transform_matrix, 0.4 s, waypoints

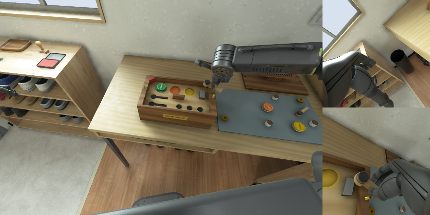R 524 -301 1048, -5 5 -100, 71 -71 -6, 9, tips 12 29 104, 20 50 105, 5 50 105, -9 35 47, -18 35 43. L 500 479 1091, 0 0 -100, -97 26 0, 81, tips 13 10 103, 18 -89 104, 3 -90 105, -11 -90 102, -24 -88 86. Base. Head -9 54. Camera 125 -10 1495, 57 -9 -81, -15 -99 0
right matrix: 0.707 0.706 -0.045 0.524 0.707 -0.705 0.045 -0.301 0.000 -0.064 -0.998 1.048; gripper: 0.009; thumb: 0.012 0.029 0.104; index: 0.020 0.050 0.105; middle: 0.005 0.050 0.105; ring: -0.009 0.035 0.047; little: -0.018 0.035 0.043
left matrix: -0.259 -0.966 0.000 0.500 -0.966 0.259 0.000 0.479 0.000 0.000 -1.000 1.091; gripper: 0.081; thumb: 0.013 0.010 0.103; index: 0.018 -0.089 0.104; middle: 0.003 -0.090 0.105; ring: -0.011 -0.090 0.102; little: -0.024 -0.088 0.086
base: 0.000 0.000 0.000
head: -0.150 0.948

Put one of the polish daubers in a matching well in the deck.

right matrix: 0.400 0.914 -0.063 0.523 0.916 -0.399 0.029 -0.117 0.001 -0.070 -0.998 1.026; gripper: 0.000; thumb: 0.013 0.041 0.100; index: 0.019 0.044 0.103; middle: 0.004 0.044 0.102
left matrix: -0.259 -0.966 0.001 0.500 -0.966 0.259 -0.001 0.480 0.001 -0.001 -1.000 1.090
head: -0.147 0.947
